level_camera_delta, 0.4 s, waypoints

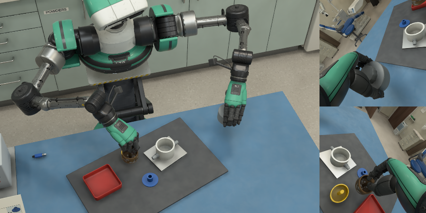R -124 1283 970, 1 100 0, 86 -1 -51, 2, tips 15 38 124, 24 54 126, 6 57 125, -10 42 56, -22 42 51. L 239 1280 1119, -1 100 -1, 23 1 97, 79, tips 15 0 125, 20 -97 127, 4 -90 126, -12 -92 122, -27 -93 108. Base. Camera 2294, -1 74 67, 100 1 0

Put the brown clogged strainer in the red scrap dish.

R406521446500501501498t501511496i499494498m500495498r499500499l500500500 L500500500500500500485t500483501i500506501m501508499r500500500l500499500 B500500500
